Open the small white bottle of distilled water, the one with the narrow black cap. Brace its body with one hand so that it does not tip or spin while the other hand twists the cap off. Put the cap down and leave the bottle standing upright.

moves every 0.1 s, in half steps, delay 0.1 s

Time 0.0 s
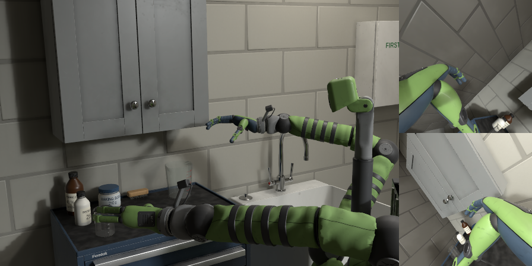C511 R517583667420529448440472575118t515472641i523610644m506610644e661600641 L452602518458527587591513540118t515527641i523390644m506390644e585591441

hold
R500496500 L500496500
R500490500e500490500 L500490500e500490500
R500478500e500478500 L500478500e500478500
R500466500e500464500 L500466500e499464497
R500454500e500454500 L501454498e500454500
R500442500e498446499 L501442498e501448503
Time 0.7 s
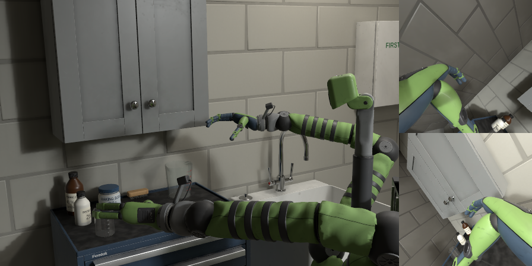C511 R517579667420529448440471575118t515472641i523610644m506610644e661595641 L452598518458527587591513540118t515527641i523390644m506390644e585586441

R501432498e497442497 L501432498e504444506
R501436498e497442497 L500436500e502444505
R500442500e499444497 L500442500e501444503
R500446500e500446500 L500446500e500446500
R500446500e499446502 L500446500e500446500
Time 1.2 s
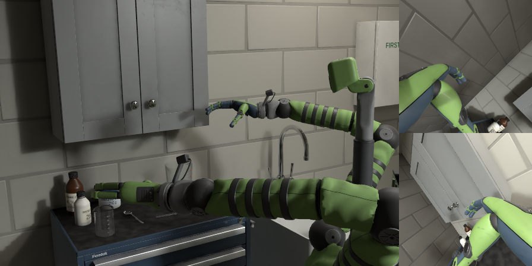C511 R517565667420529448440472575118t515472641i523610644m506610644e660583640 L452584518458527587591513540118t515527641i523390644m506390644e586574442

R500444500e500446500 L500444500e500446500
R500446500e500448500 L500446500e498446499
R498446499e500446500 L500446500e500446500
R499448497e502448501 L500448500e498446499
R501446498e500446500 L500446500e500446500
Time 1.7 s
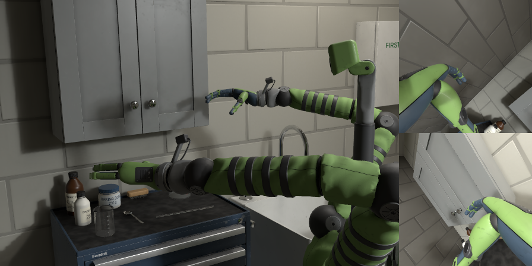C511 R517553667420529448440472575118t515472641i523610644m506610644e660572640 L452573518458527587591513540118t515527641i523390644m506390644e586563442

R501444498e500446500 L500446500e500446500
R500444500e500446500 L501444498e500446500
R500444500e500446500 L501446498e500446500
R500446500e500446500 L501446498e500446500
R500448500e502448501 L500448500e498446499
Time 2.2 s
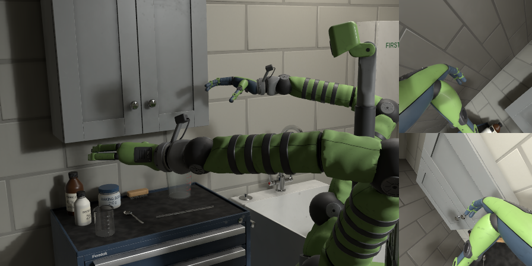C511 R517542667420529448440472575118t515472641i523610644m506610644e660561640 L452561518458527587591513540118t515527641i523390644m506390644e586552442

R500448500e502448501 L500448500e498446499
R500446500e500446500 L500446500e498446499
R500444500e500446500 L500444500e500446500
R500444500e500446500 L500444500e500446500
R501450498e502448501 L500450500e499448497
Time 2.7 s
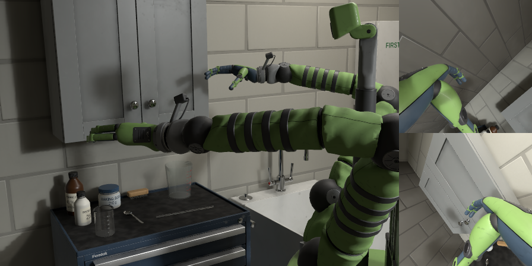C511 R517532667420529448440472575118t515472641i523610644m506610644e660549641 L452551518458527587591513540118t515527641i523390644m506390644e586540442

R500460500e505452504 L500460500e496450494
R500472500e505466504 L500472500e496464494
hold
hold
hold
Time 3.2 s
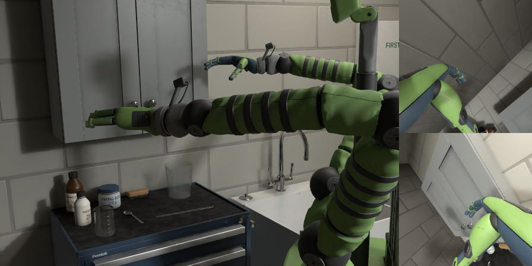C511 R517525667420529448440472575118t515472641i523610644m506610644e661543641 L452545518458527587591513540118t515527641i523390644m506390644e585533441

L499498497
hold
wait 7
Re502506510
Re506514522
Re508522534
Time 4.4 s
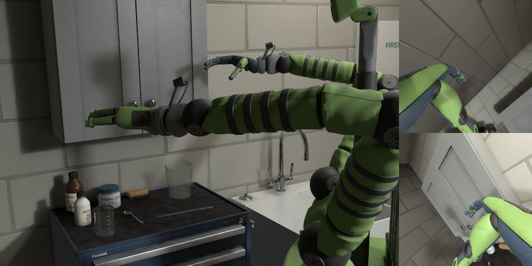C511 R517525667420530448440472575118t515472641i523610644m506610644e661544642 L452544518458527587591513540118t515527641i523390644m506390644e585533441

Re507526540
Re507528540
Re505528541
Re503528540
Re503530540
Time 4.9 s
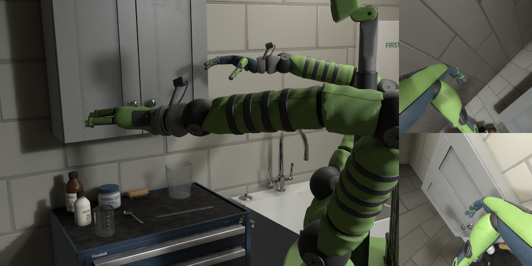C511 R517525667420529448440472575118t515472641i523610644m506610644e663549651 L452544518458527587591513540118t515527641i523390644m506390644e585533441

Re501530539
Re498530540
R493506495503500499500t500504502i500495500m500495500e496520531 L501506507t500496502i500505500m500505500
R479518489507502494500t500510502i500490500m500489500e488498512 L502518522500498500500
R456538480512504488500t500510502i500488500m500488500 L503538545501494498500i500505500m500505500e496474540
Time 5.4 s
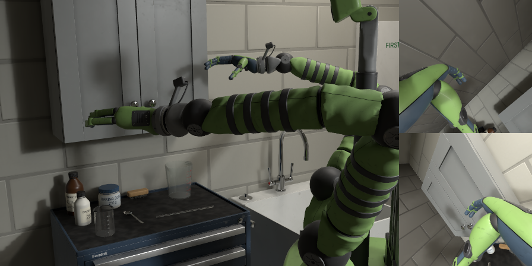C511 R516526667420531448440471575113t515477642i523605644m506605644e662554658 L452545519458527587591513540116t515524642i523394644m506394644e585533441

R433556470518506482500t500508503i500488500m500488500 L504558569503492499500t500497501i500501500m500501500e492462566
R414572462524508478500t500509502i500488500m500488500 L502574588503490499500t500499500i500501500m500501500e483454582
R404582460527508477500t500509499i500488500m500488500 L504584599503488499500e468456582
R401584456528510475500t500505498i500495500m500495500 L503588601503488497500e451462575
R401586456528510475500t500503498i500496500m500496500 L504592599503488497500e431470560
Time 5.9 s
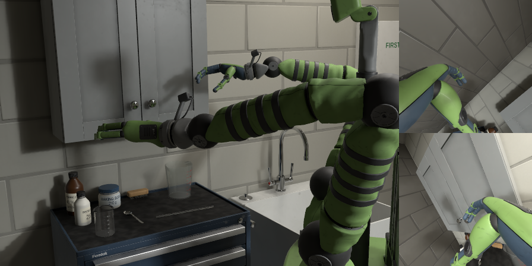C511 R502540661423548457440469573082t515491645i523587644m506588644e650539649 L452558534452526584588512546112t515522643i523396644m506395644e581525456

R400586454528510475500t500507499e395416426 L504590599503488497500
R400588454526508474500t500506503i500495500m500497500e387428438 L506590600503486497500
R401586456526508474500t500499499i500499500m500499500e384442451 L507588598502486496500
R407584459525508476500t500497498i500501500e386454467 L506584594501488498500
R409580460524508478500t500498496m500501500e386470492 L507580592501490498500
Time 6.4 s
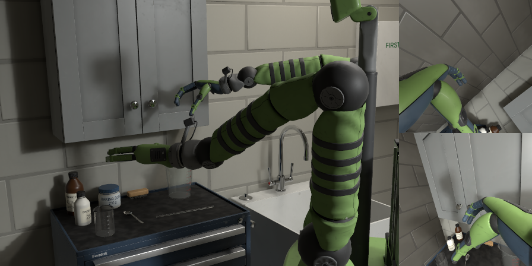C511 R481559653432569474438466571078t515491645i523584644m506585644e627524636 L453577555445525580583509555112t515522642i523396644m506395644e558521466

R409580460524508478500t500502499 L506580596503490499500
R405580458527508477500t500503500 L507584598503488497500
R403582457527508477500t500502501i500499500m500499500 L507586603503488497500
R400584454530508476500t500512503i499491499m500495499 L507588603503488499500
R401586452530508476500t500503501i500501500m501500500 L509588603503488499500
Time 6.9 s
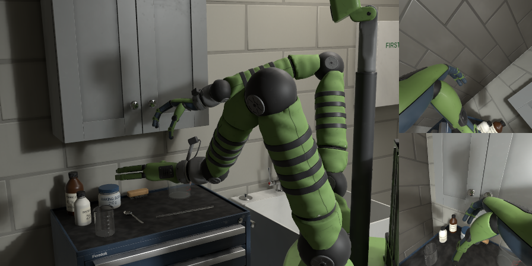C511 R462578645445583491436464568076t515494644i523585644m506585644e600523641 L453595575439525575578507562112t515522642i523396644m506395644e526527482

R401586452530510476500t500508502i500497500m500498500 L508588601503488499500
R401586456527510477500t500496499i501505501m500503501 L510586602503488499500
R397584461524508478500 L508586601503488499500
R392584472524506480500i500503500m500502500 L507586603503488499500
R388580483523506481500 L507588603503486497500
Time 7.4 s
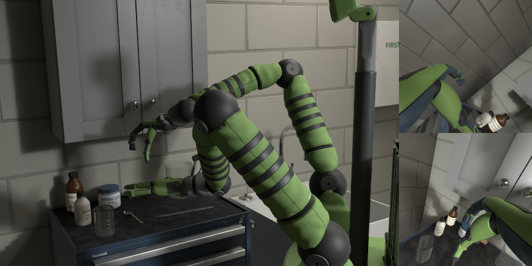C511 R441597638461591511433463565073t515497645i523585644m506585644e566531642 L454613597433524570573505568112t515522642i523396644m506395644e505542509

R385576495520506484500 L508588601503486497500
R382570507516506487500 L508586601503488499500
R382562522512504492500 L506586600503488499500
R380554532509502495500 L499586601503488499500
R381546546 L489584599503488497500
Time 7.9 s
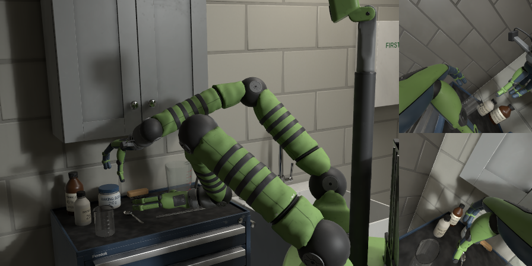C511 R414613640472593524431463563074t515496645i523585644m506585644e538547637 L454634620426524563565502576112t515522642i523396644m506395644e498561537

R383542553 L477578590503488499500e485608587
R385538558 L468562571503490499500e477602555
R388534555 L465542548503492499500e480580533
R405528547 L475522524
R429520535 L487506510
